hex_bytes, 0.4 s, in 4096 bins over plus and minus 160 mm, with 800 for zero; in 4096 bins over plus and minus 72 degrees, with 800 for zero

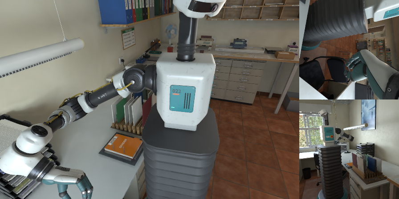R -237 529 275, 27 82 -51, 88 0 47, 14, tips 15 33 124, 21 62 126, 4 61 125, -12 61 121, -27 63 109. Base. Camera 864, -2 51 86, 100 4 0

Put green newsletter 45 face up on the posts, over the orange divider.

8007C182A7FB802804DAA80080080080080080080080080080080080080080080078480F7E6
